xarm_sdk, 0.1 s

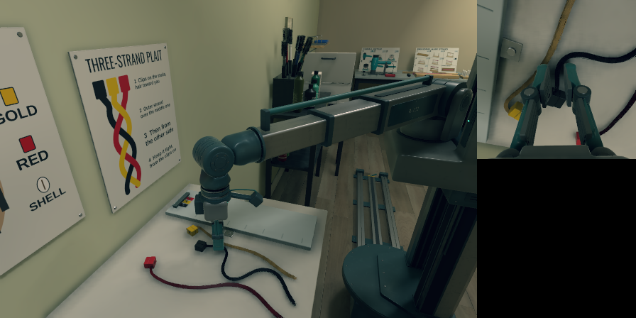R 556 607 805, 0 0 -100, -41 91 0, 17. Base. Camera 314 1060 1271, 34 -83 -43, -93 -37 -2
arm.set_servo_cartesian([556.4, 606.9, 805.3, 180.0, 0.2, -155.8])
arm.set_gripper_position(152)
base.move(0.0, 0.0, 0.0)

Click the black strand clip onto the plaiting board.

arm.set_servo_cartesian([560.1, 612.1, 834.3, 180.2, 2.8, -166.3])
arm.set_gripper_position(208)
